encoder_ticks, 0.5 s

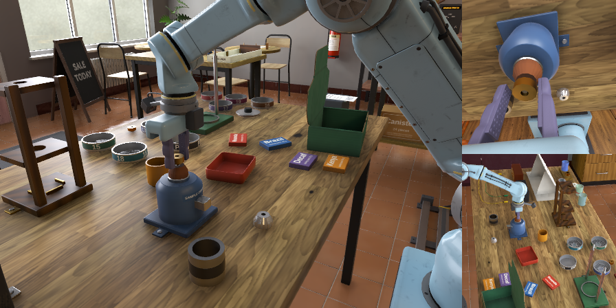R joints -39 37 -46 90 7 78 140, 588 92 136, 0 1 -100, 7 -100 -1, 36. Torso joints 409. Camera 181 581 401, 48 -79 -39, -86 -52 -1
1608,2465,1527,3068,2123,2932,3645,36,409

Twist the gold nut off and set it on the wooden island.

1561,2485,1454,3080,2163,2950,3841,17,409
